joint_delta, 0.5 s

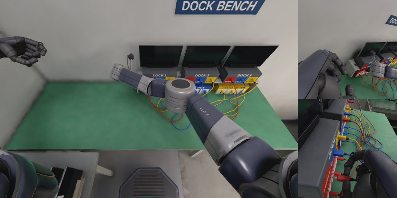R joints -27 74 -85 22 39 -101 162, 614 5 947, 47 -10 -88, -20 -98 0, 1, tips 18 35 107, 24 56 109, 7 45 62, -10 43 55, -22 42 51. L joints 67 72 -35 62 107 -103 9, 479 387 1226, -16 -82 -56, -98 19 0, 12, tips 18 -28 107, 17 -66 108, 6 -43 74, -10 -40 66, -21 -39 59. Torso joints 644. Base. Head 0 54. Camera 108 4 1496, 59 0 -81, 0 -100 0

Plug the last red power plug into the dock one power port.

R516488490541481502544499t501513493i497488493m500500500r500500500l500500500 Lt500500501i500500500m500500500r500500500l500500499 B500500500 E499499
